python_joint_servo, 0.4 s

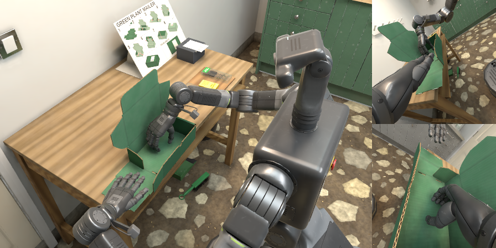R joints 55 21 -48 95 64 -78 -19, 482 -8 857, 0 -1 -100, 31 95 -1, 43, tips 15 16 124, 21 74 125, 4 74 125, -12 77 122, -28 79 109. L joints 14 53 2 105 104 -82 -58, 395 292 886, 8 -29 -95, -25 92 -30, 30, tips 55 -104 74, 27 -144 97, 4 -154 102, -17 -145 97, -40 -123 85. Torso joints 255. Base. Camera -45 657 1767, 39 -61 -69, -85 -53 0
right.servo_j([0.955, 0.363, -0.845, 1.655, 1.120, -1.368, -0.323])
right.gripper.move(0.043)
right.move_thumb(0.015, 0.016, 0.124)
right.move_index(0.021, 0.074, 0.125)
right.move_middle(0.004, 0.074, 0.125)
right.move_ring(-0.012, 0.077, 0.122)
right.move_little(-0.028, 0.079, 0.109)
left.servo_j([0.250, 0.932, 0.041, 1.833, 1.811, -1.435, -1.005])
left.gripper.move(0.030)
left.move_thumb(0.055, -0.104, 0.074)
left.move_index(0.027, -0.144, 0.097)
left.move_middle(0.004, -0.154, 0.102)
left.move_ring(-0.017, -0.145, 0.097)
left.move_little(-0.040, -0.123, 0.085)
torso.move(0.255)
base.move(0.000, 0.000, 0.000)

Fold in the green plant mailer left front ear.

right.servo_j([0.939, 0.365, -0.856, 1.644, 1.111, -1.359, -0.335])
right.gripper.move(0.045)
right.move_thumb(0.015, 0.018, 0.124)
right.move_index(0.021, 0.077, 0.126)
right.move_middle(0.004, 0.077, 0.126)
right.move_little(-0.028, 0.078, 0.109)
left.servo_j([-0.230, 0.906, 0.373, 2.021, 1.822, -1.413, -1.149])
left.move_index(0.027, -0.143, 0.097)
left.move_middle(0.004, -0.154, 0.101)
torso.move(0.254)
